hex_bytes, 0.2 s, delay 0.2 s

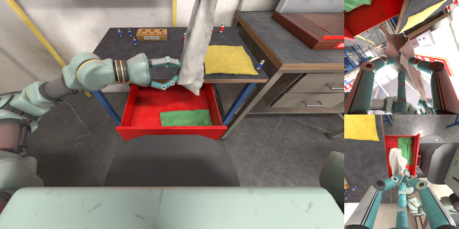R 76 40 352, 0 100 0, -50 0 -87, 0, tips 0 -9 148, 5 5 149, -5 5 148. L 6 246 349, 92 21 33, -34 0 94, 36, tips 0 26 146, 22 -13 146, -22 -13 146. Base. Head 0 55. Camera 1185, -1 83 56, 100 1 0

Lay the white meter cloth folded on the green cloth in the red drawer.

800800800800800800E2C800800800800800800800800800800800800800800800BF2800800800800800800800800800800800800800800
